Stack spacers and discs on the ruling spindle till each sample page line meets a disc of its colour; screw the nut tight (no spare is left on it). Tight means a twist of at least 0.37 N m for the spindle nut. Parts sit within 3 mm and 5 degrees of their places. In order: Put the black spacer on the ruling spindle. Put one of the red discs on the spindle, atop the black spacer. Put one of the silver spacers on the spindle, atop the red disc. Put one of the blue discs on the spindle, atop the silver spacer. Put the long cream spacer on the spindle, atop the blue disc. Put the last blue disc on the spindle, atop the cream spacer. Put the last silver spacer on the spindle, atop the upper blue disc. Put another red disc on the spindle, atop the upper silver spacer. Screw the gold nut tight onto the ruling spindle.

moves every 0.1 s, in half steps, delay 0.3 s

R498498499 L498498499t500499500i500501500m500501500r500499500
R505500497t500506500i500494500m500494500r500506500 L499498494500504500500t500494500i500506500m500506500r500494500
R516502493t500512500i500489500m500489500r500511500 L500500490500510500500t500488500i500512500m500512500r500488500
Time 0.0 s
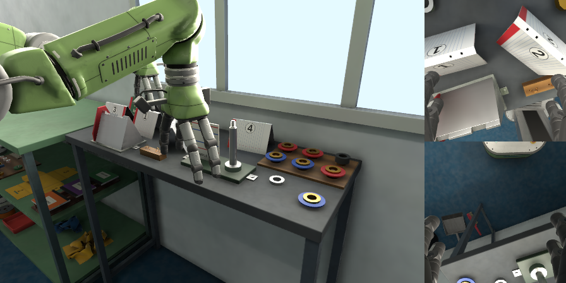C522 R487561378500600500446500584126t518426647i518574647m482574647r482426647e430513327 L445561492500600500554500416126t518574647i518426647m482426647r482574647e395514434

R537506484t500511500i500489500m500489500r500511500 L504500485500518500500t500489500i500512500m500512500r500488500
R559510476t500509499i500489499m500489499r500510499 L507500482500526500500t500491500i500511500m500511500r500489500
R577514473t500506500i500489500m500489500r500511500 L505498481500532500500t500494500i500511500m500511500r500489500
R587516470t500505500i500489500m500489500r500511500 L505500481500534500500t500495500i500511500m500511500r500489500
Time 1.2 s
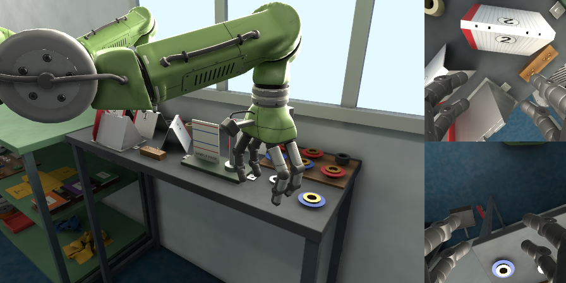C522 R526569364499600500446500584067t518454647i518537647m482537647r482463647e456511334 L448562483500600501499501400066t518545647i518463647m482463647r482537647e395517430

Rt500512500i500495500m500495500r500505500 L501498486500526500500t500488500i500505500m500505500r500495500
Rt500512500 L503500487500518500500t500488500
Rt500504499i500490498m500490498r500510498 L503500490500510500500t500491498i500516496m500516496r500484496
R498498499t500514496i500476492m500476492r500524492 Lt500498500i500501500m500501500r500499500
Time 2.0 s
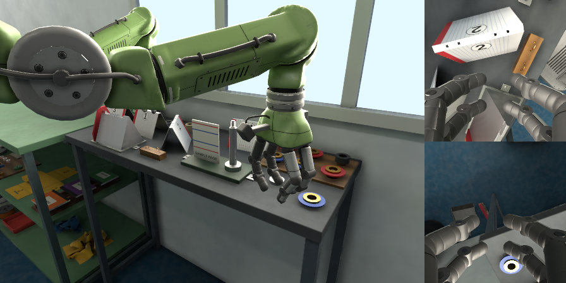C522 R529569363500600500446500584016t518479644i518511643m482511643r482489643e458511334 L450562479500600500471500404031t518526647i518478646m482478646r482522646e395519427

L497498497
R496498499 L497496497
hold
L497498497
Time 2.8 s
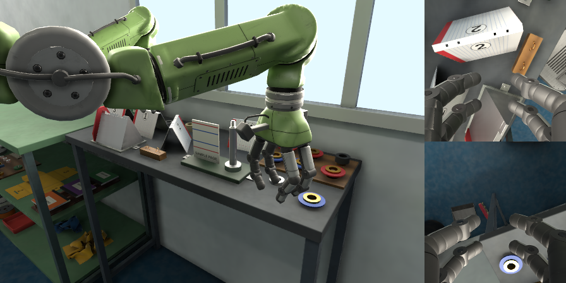C522 R529569363500600500446500584033t518475647i518525647m482525647r482476647e458511334 L449562478500600500471500404034t518525647i518475646m482475646r482525646e394518427

B515492512
B525487521
B534483528
B541480534
B547477538
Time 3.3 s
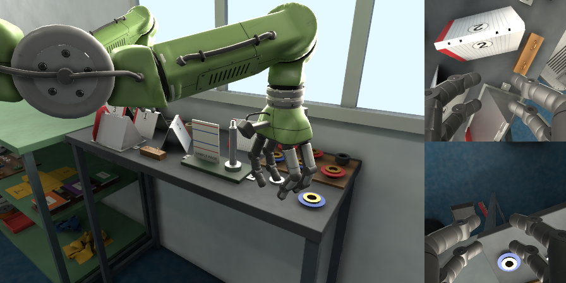C522 R533568369500600500443500583033t518475647i518525647m482525647r482476647e465511337 L450561481501600500475500403034t518525647i518475646m482475646r482525646e398518428

B550476541
B551476542
B549476540
B546478537
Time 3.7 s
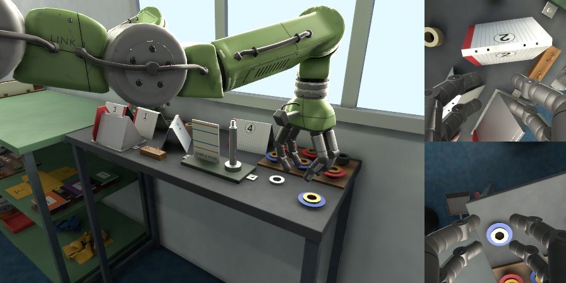C522 R550569386500600500436500577033t518475647i518525647m482525647r482476647e487511350 L457562490500600500484500401034t518525647i518475646m482475646r482525646e411518433

R495496497 B541480534
B533484528
B524487521
B515492513
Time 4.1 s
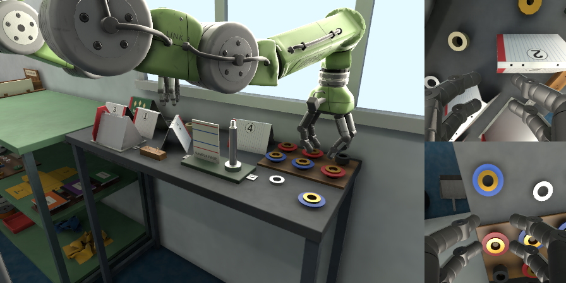C522 R568569410500600500427500569033t518475647i518525647m482525647r482476647e508511365 L463562502500600500496500400034t518525647i518475646m482475646r482525646e422518440

hold
hold
hold
hold
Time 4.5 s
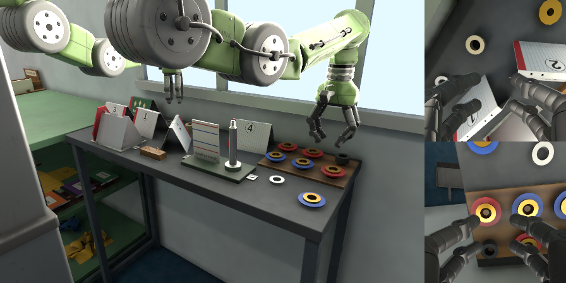C522 R575570422500600500424500564033t518475647i518525647m482525647r482476647e515511371 L465562508500600500501500400034t518525647i518475646m482475646r482525646e426518442

hold
hold
hold
hold
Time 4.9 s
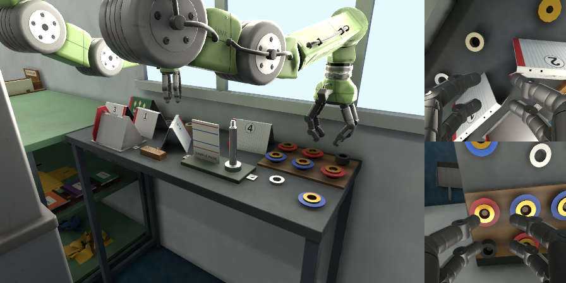C522 R573569421500600500424500565033t518475647i518525647m482525647r482476647e515511372 L463561507501600500501500400034t518525647i518475646m482475646r482525646e427518442

L495498496
hold
R500498500
R510500508 L500498500
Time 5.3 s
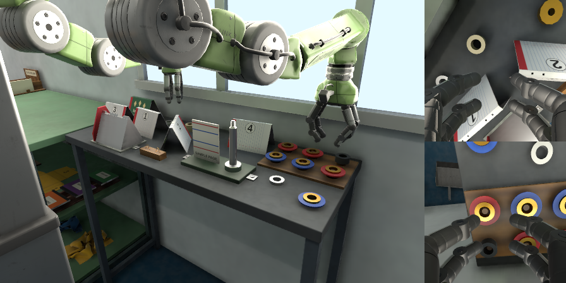C522 R574569421500600500424500565033t518475647i518525647m482525647r482476647e515511372 L464562508500600500501500400034t518525647i518475646m482475646r482525646e427518442

R525502520500498500500
R545508535502494499500
R560514547502494499500
R561524546502494499500
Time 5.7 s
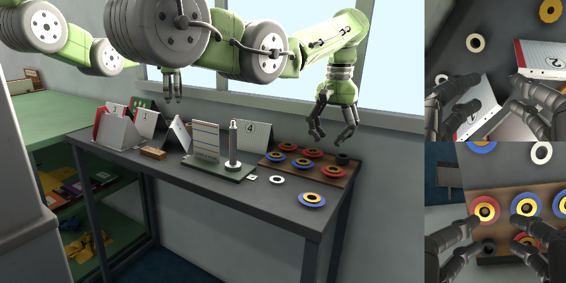C522 R575569422500600500424500565033t518475647i518525647m482525647r482476647e517510374 L464562508500600500501500400034t518525647i518475646m482475646r482525646e427518442

R551532538502494499500
R530534524 L498498497
R511526510501498497500
R500514500
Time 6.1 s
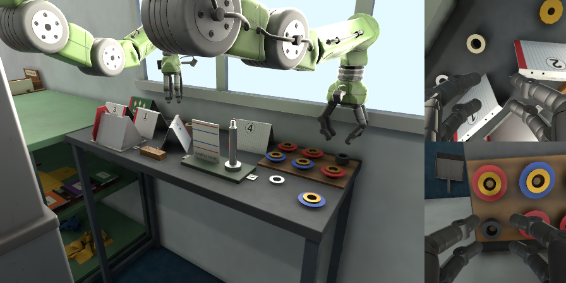C522 R589575433499600500420500560033t518475647i518525647m482525647r482476647e530505384 L464562508500600500501500400034t518525647i518475646m482475646r482525646e427518442

hold
hold
hold
R500510500
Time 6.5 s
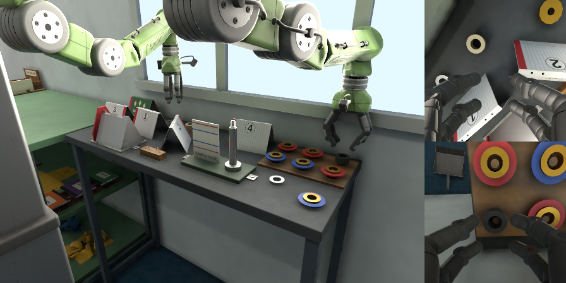C522 R591579434500600500420500560033t518475647i518525647m482525647r482476647e531504385 L464562507500600500501500400034t518525647i518475646m482475646r482525646e427518442

R502522499
R499532498
R499532498t500503500i500497500m500497500r500503500
R499528498t500505500i500495500m500495500r500505500
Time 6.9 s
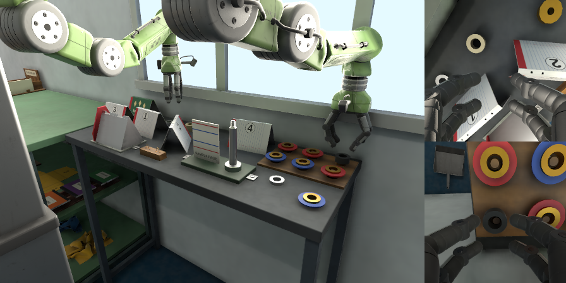C522 R591581434500600500420500560033t518475647i518525647m482525647r482476647e532505386 L464562508500600500501500400034t518525647i518475646m482475646r482525646e427518442

R499518498502500499500t500505500r500505500
R498510497t500505500i500495500m500495500r500505500
Rt500505500i500495500m500495500r500505500
Rt500505500i500495500m500495500r500505500
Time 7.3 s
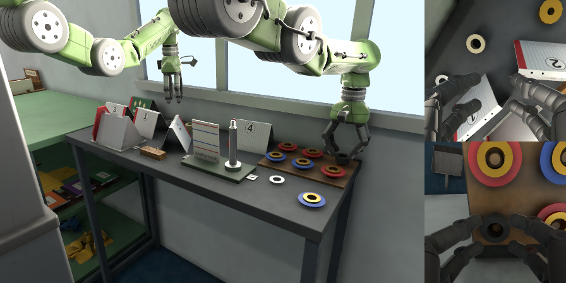C522 R591587435500600500420500560027t518479647i518522647m482522647r482479647e533506386 L464562508500600500501500400034t518525647i518475646m482475646r482525646e427518442

Rt500505500i500495500m500495500r500505500
Rt500500499i500499500m500499500r500506500
Rt500503498i500495498m500495498r500505498
Rt500505498i500492497m500492497r500507497
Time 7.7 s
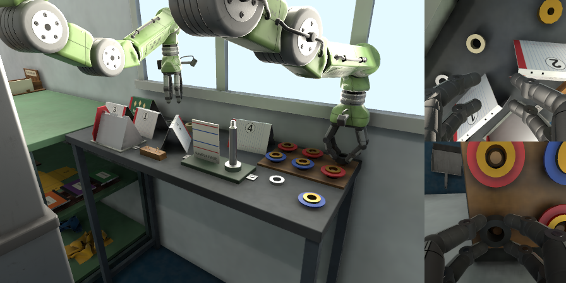C522 R591588434500600500420500560018t518484647i518518647m482517647r482484647e533506386 L464562508500600500501500400034t518525647i518475646m482475646r482525646e427518442

Rt500504499i500494498m500494498r500504498
Rr500504498
hold
R497496499
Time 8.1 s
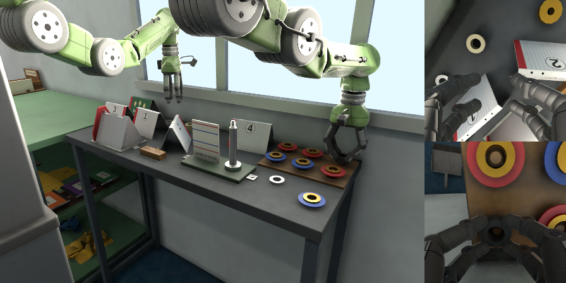C522 R591588434500600500420500560016t519484646i518517647m482516647r482485647e533506386 L464562508500600500501500400034t518525647i518475646m482475646r482525646e427518442

R497488499
R496480498
R498474497500498500500
R492470496500496500500
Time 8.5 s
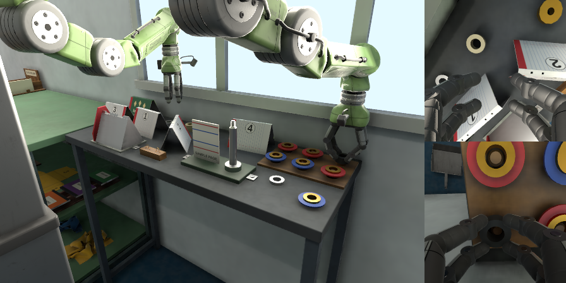C522 R591588435500600500420500560016t519484646i518517647m482516647r482485646e533506386 L464562508500600500501500400034t518525647i518475646m482475646r482525646e427518442

R476456497500488500500
R453444495500480500500
R433442493500472500500
R416446493498466501500t500504499i500494498m500494498r500506498
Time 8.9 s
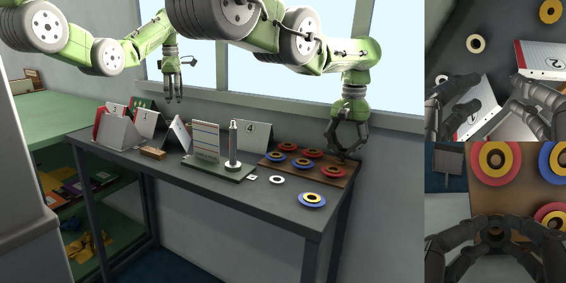C522 R590582434501600500418500558016t519484646i518517647m482516647r482485646e530507384 L464562508500600500501500400034t518525647i518475646m482475646r482525646e427518442

R408450491498464501500t500505499i500493498
R406454492498464501500
R405456493499464503500
R406456492499464503500e446484473 Le502502503
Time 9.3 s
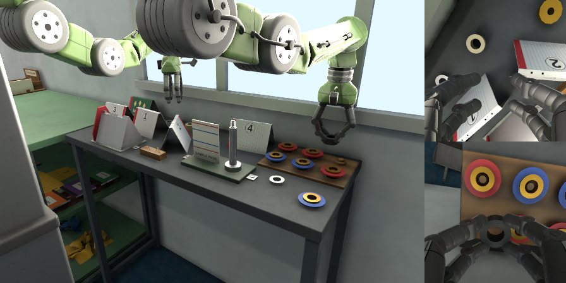C522 R576570433501600501408501539016t519484647i518517647m482516646r482485646e517509378 L464562508500600500501500400034t518525647i518475646m482475646r482525646e427518442

R406456492498466501500
R406456492498466501500
R406458492498464501500
R406456492498464501500e461500478
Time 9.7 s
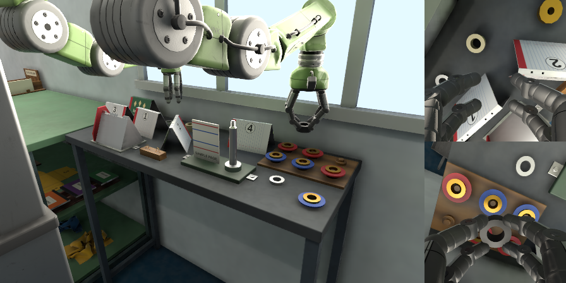C522 R556560432501600501401501514016t519485647i518517647m482516646r482485646e504508371 L464562508500600500501500400034t518525647i518475646m482475646r482525646e427519442

R404464492498464501500e464510478
R401472491499464503500e466508477
R404486492499466503500e469508478
R411498492498468501500e473512477 Le500492500
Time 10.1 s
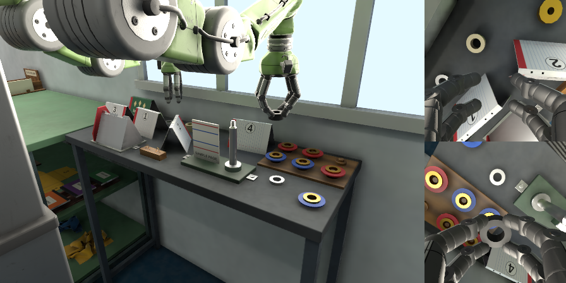C522 R536551431501600501401501488016t519485647i518517647m482516646r482485646e495508365 L464562508500600500501500400034t518525647i518475646m482475646r482525646e427519443

R433506493498474501500
R458506494498484501500
R478506495
R493502497499498503500
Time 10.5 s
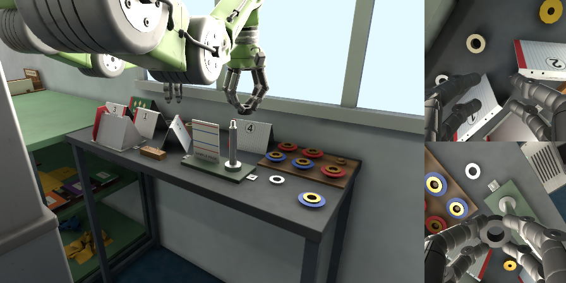C522 R516549429501600501407501463016t519485647i518517647m482516646r482485646e489510360 L464561508500600500501500400034t518525647i518475646m482475646r482525646e427518442

hold
hold
hold
hold
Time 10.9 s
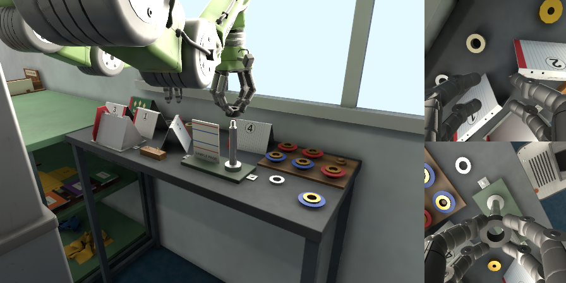C522 R513550429500600500408500460016t519485647i518517647m482516646r482485646e488510359 L464562508500600500501500400034t518525647i518475646m482475646r482525646e427518442

hold
R501498497
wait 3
R499510498
R498522501
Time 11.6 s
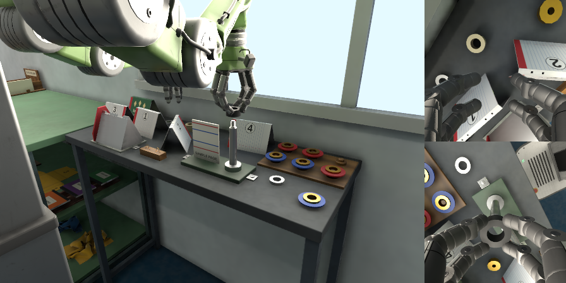C522 R513550429500600500408500460016t519485647i518517647m482516646r482485646e488510359 L464562508500600500501500400034t518525647i518475646m482475646r482525646e427518442

R498532501
R500536500
R499538498
R499542498
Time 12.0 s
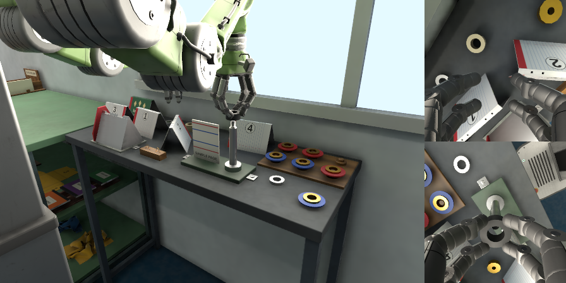C522 R513554429500600500408500460016t519485647i518517647m482516646r482485646e488513359 L464562508500600500501500400034t518525647i518475646m482475646r482525646e427518442

R501556497
R501566497
R501574497
R499572498t500504499i500494498m500495499r500504499
